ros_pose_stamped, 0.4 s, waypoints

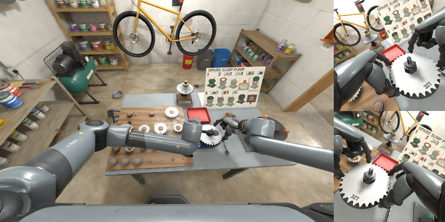R 460 -297 124, -6 23 -97, 99 10 -4, 53, tips 17 -1 124, 28 93 125, 6 44 71, -13 40 63. L 460 -172 123, -2 -27 -96, -100 6 1, 51, tips 16 0 124, 28 -92 125, 6 -44 72, -13 -41 64. Base. Head 0 50. Camera 126 0 707, 64 0 -77, 0 -100 0
right_pose: {position: {x: 0.4601, y: -0.2966, z: 0.1236}, orientation: {x: -0.669, y: -0.733, z: -0.065, w: 0.100}}
right_gripper: {position: 0.0530}
right_thumb: {thumb_x: 0.0168, thumb_y: -0.0011, thumb_z: 0.1238}
right_index: {index_x: 0.0278, index_y: 0.0930, index_z: 0.1254}
right_middle: {middle_x: 0.0056, middle_y: 0.0439, middle_z: 0.0712}
right_ring: {ring_x: -0.0132, ring_y: 0.0403, ring_z: 0.0633}
left_pose: {position: {x: 0.4598, y: -0.1720, z: 0.1232}, orientation: {x: 0.679, y: -0.721, z: 0.091, w: 0.102}}
left_gripper: {position: 0.0508}
left_thumb: {thumb_x: 0.0156, thumb_y: -0.0005, thumb_z: 0.1238}
left_index: {index_x: 0.0277, index_y: -0.0917, index_z: 0.1250}
left_middle: {middle_x: 0.0056, middle_y: -0.0438, middle_z: 0.0718}
left_ring: {ring_x: -0.0132, ring_y: -0.0411, ring_z: 0.0639}
base: {forward: 0.0000, left: 0.0000, turn_left: 0.000}
head: {pan: -0.001, tilt: 0.880}

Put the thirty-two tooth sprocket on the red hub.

right_pose: {position: {x: 0.4626, y: -0.3058, z: 0.1433}, orientation: {x: -0.669, y: -0.733, z: -0.065, w: 0.100}}
right_gripper: {position: 0.0499}
right_thumb: {thumb_x: 0.0174, thumb_y: 0.0017, thumb_z: 0.1243}
right_index: {index_x: 0.0279, index_y: 0.0916, index_z: 0.1256}
right_middle: {middle_x: 0.0056, middle_y: 0.0439, middle_z: 0.0711}
right_ring: {ring_x: -0.0131, ring_y: 0.0404, ring_z: 0.0632}
left_pose: {position: {x: 0.4622, y: -0.1635, z: 0.1424}, orientation: {x: 0.680, y: -0.721, z: 0.091, w: 0.102}}
left_gripper: {position: 0.0525}
left_thumb: {thumb_x: 0.0172, thumb_y: 0.0008, thumb_z: 0.1239}
left_index: {index_x: 0.0278, index_y: -0.0921, index_z: 0.1256}
left_middle: {middle_x: 0.0056, middle_y: -0.0438, middle_z: 0.0748}
left_ring: {ring_x: -0.0132, ring_y: -0.0401, ring_z: 0.0669}
head: {pan: -0.003, tilt: 0.880}
